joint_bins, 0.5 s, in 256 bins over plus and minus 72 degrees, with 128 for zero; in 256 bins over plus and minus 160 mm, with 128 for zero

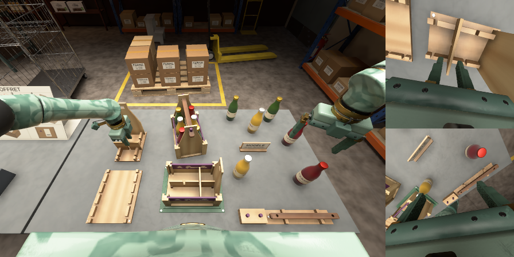R joints 112 78 -116 120 -120 98 -141, 360 -377 309, -1 0 -100, -48 -88 0, 110. L joints 84 37 -124 70 114 -59 137, 503 313 101, 0 -1 -100, 100 -1 0, 28. Torso joints 462. Base. Head 0 52. Camera 107 0 693, 62 0 -78, 0 -100 0

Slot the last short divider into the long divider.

128 128 128 128 128 128 128 255 126 127 129 125 129 128 126 66 128 128 128 128 128 128
